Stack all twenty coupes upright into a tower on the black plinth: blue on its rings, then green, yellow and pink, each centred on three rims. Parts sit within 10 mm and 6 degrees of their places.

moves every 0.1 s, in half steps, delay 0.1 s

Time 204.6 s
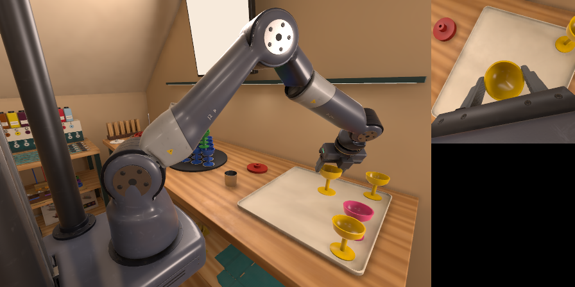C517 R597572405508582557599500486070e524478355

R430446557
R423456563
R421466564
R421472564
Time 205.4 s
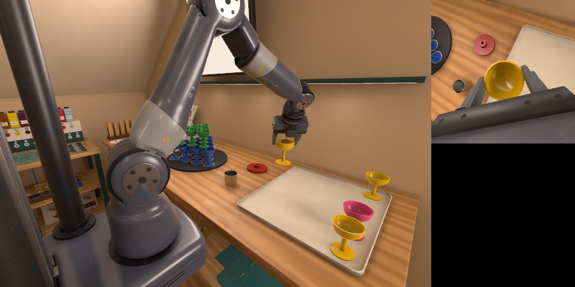C517 R564556433508582557599500487070e500461363

R421478564
R421478564
R419478564
R421476564
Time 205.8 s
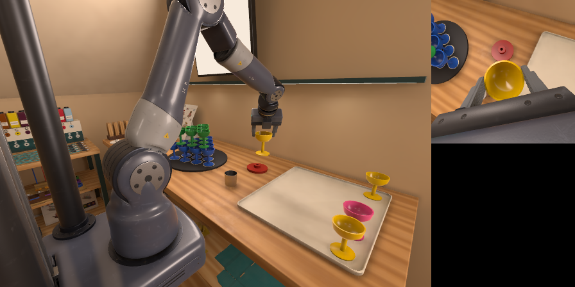C517 R547551448508582557599500487070e489458367

R421478564
R421478566
R423478565
R421476564
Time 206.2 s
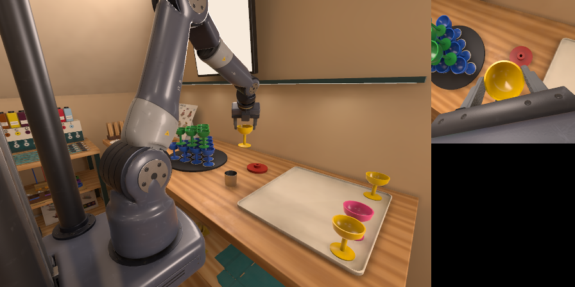C517 R529547463508582557599500487070e481456370

R421476564
R421476564
R423478565
R423478565500500498500
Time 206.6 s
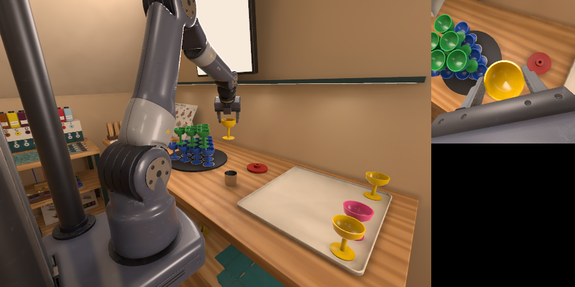C517 R512542477508582557599500487070e475456374

R421478564
R421476564
R423478565
R423478565
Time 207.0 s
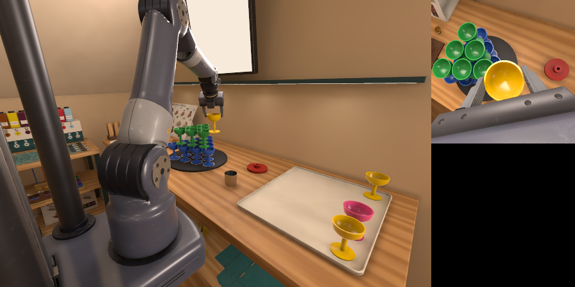C517 R495538492508582556599499487070e470458381

R421476564
R421476562
R423480565
R421484566
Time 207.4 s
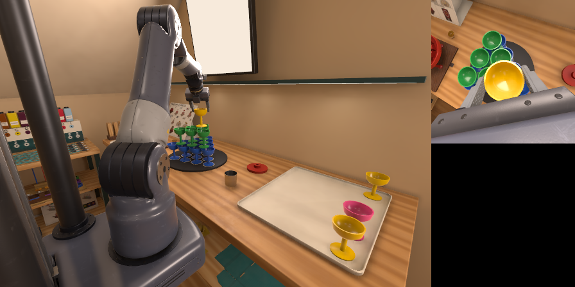C517 R477533507508582556599499487070e464463390

R421490564
R425496561
R445512545
R467522527
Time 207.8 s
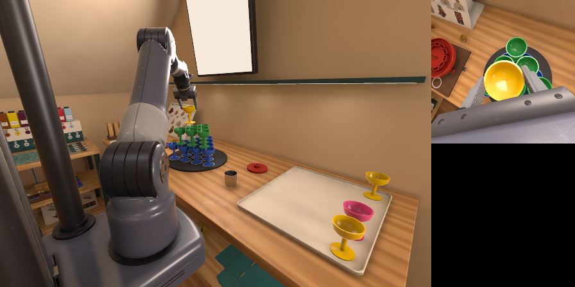C517 R460532521508582556599499487070e458472402

R485514511
hold
hold
hold
hold
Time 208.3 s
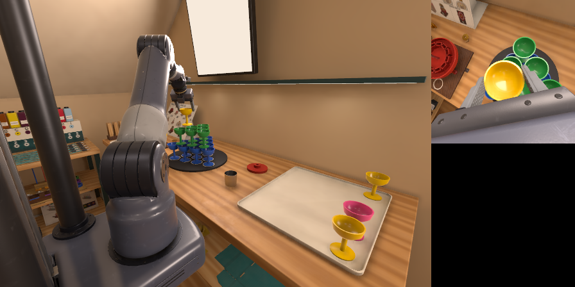C517 R457535524508582557599499487070e456476406

hold
R502498496
R505498494
hold
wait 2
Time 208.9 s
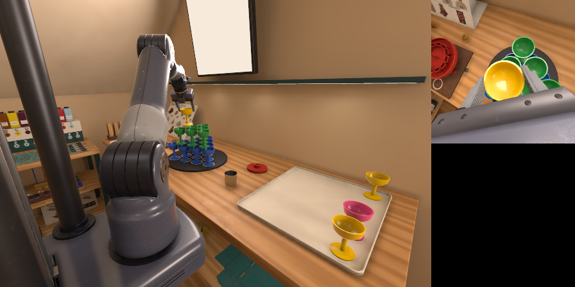C517 R458535523508582557599499487070e456475406

R498508498
R498518500
R500522500
R500518500
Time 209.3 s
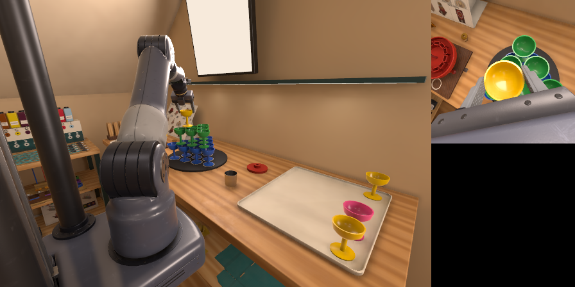C517 R458538524508582557599499487070e456476406

R500512498
R500508496502500500514
hold
hold
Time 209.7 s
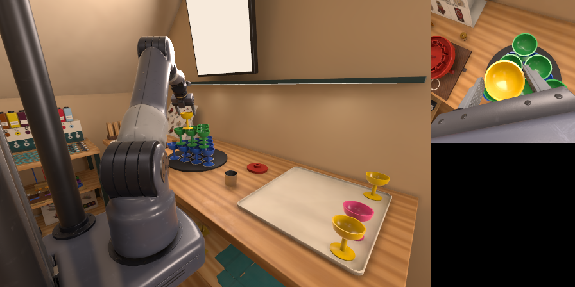C517 R458541524508582557599499487084e456476406

hold
R500498498
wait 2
R502474496500502502500
R511452491
R543452472500504500500
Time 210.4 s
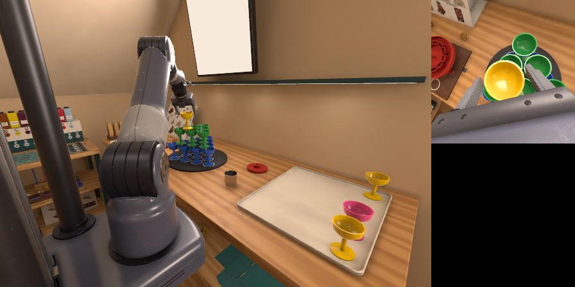C517 R458539524508582557599500486084e456476406

R575470455500506500503
R594490447500508500500
R594510445500510500500
R594520445500512500500
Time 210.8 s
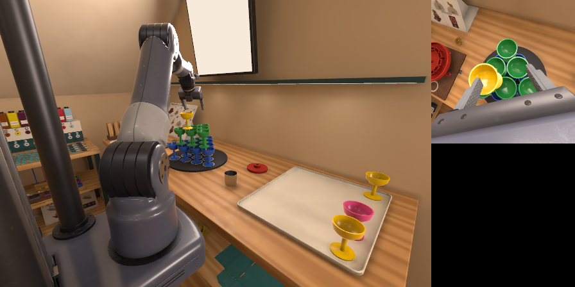C517 R472533516510582557598500482087e461469399

R596522443500514500500
R598522444502514500500
R596522443502514498500
R596524443500514498500
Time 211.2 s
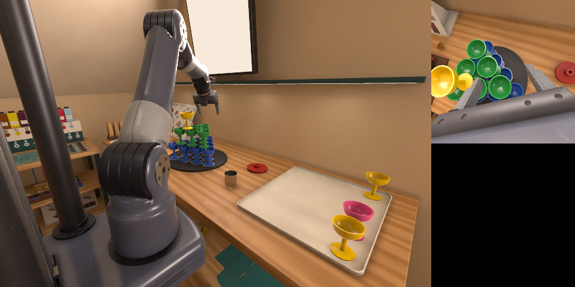C517 R493538504515581556596501473087e468464392

R596524445500516498500
R596524445502518500500
R596522443502518500500
R596522443500516498500
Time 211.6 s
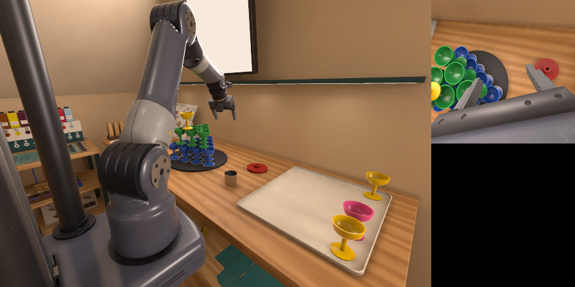C517 R514543493522581555592501462087e474462387

R598522444500516498500
R596524445502518498500
R596522445502520498500
R594522443502518498500
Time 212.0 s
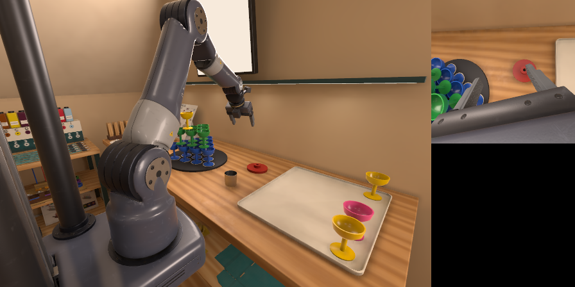C517 R535549481530580552587500450087e482462384

R596522443502518498500
R598524444500520498500
R596524445500520498500
R596522443502518498500
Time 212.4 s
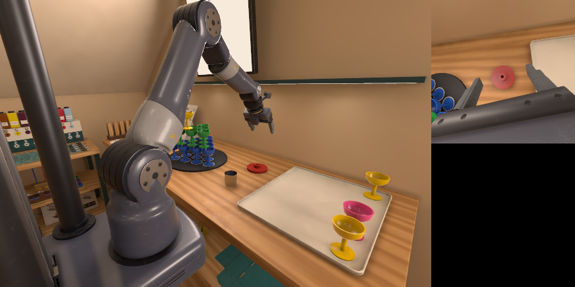C517 R557554469538579548579500438087e490465382

R594522443502518498500
R596522443502520498500
R596522445500518498500
R596524445500518498500
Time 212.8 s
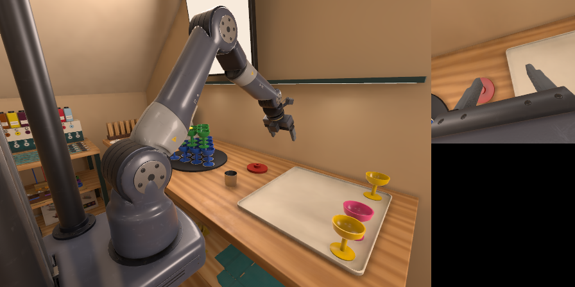C517 R578559457545578544569501428087e500469381

R594522443500518498500
R594522443502518498500
R596522443502516498500
R594522445500516498500
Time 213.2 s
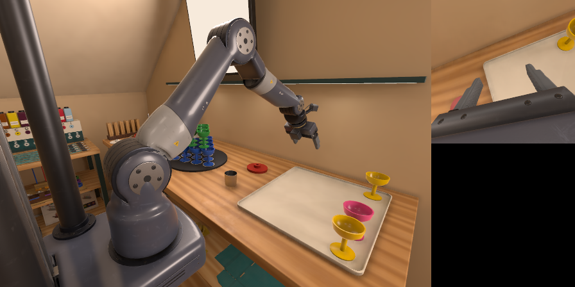C517 R602566444551577537558501419087e513478379

R594522445500516498500
R594522445500514498500
R596522443500514498500
R594522443500514498500
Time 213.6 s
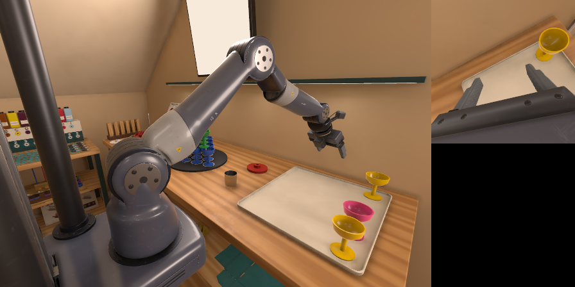C517 R623571432556577531549500413087e525489377

R592522445502512496500
R592522447502510496500
R590520447500510498500
R573516457500508498500
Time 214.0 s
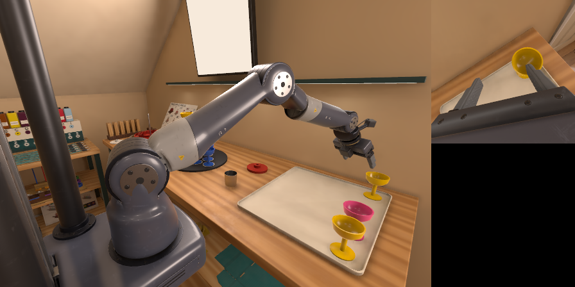C517 R641576422559576528542501409087e534501374

R551512469
R526504485500502498500
hold
hold
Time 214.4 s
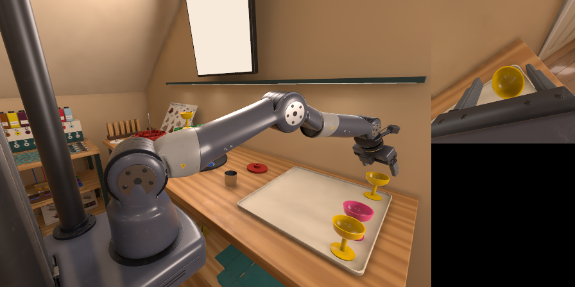C517 R653579415560576525538500408087e540515371

hold
hold
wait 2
R496498502
hold
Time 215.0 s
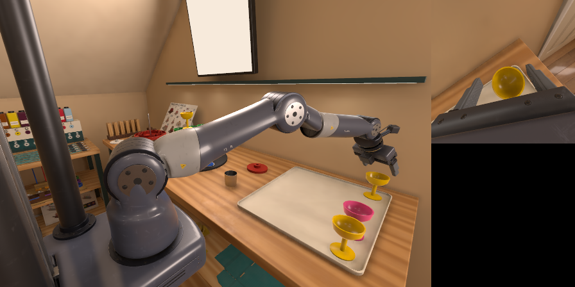C517 R653579415561576525538500408087e540515371

hold
hold
R498514496
R501530492
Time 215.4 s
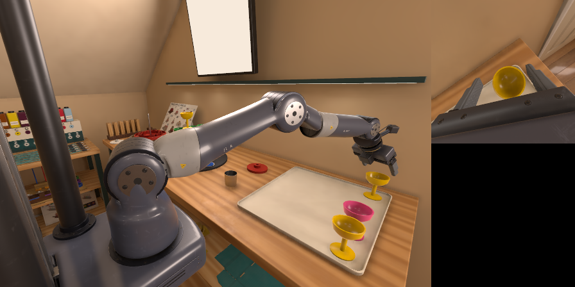C517 R653579416561575525538500408087e540515371

R501538494
R500532496500500500497
R498520498
R498510498
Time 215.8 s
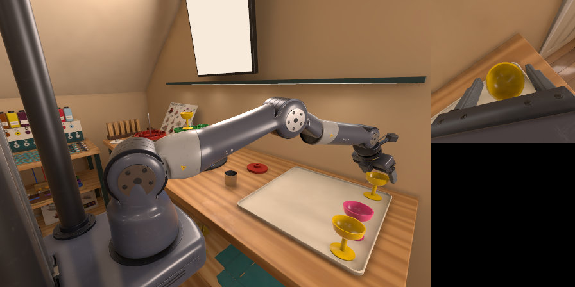C517 R653587415560576525538500408084e541519371

hold
hold
R498496500500500500481
R498498500
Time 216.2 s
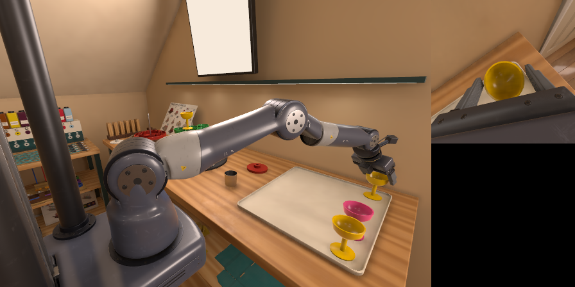C517 R653588415560576525538500408079e541520371

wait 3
R498500498500500500494
hold
hold
R496478500
R492454503
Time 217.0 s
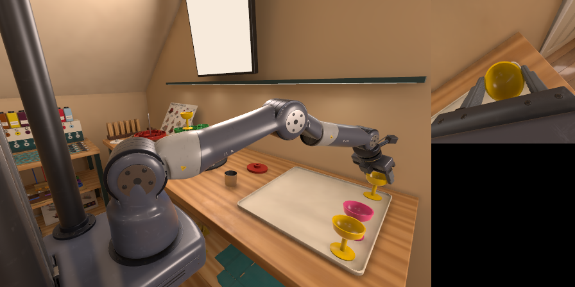C517 R653587415560576525538500408070e541519371

R474430515500498498500
R453424531500496500500
R431428545500494500500
R420448552500494500500
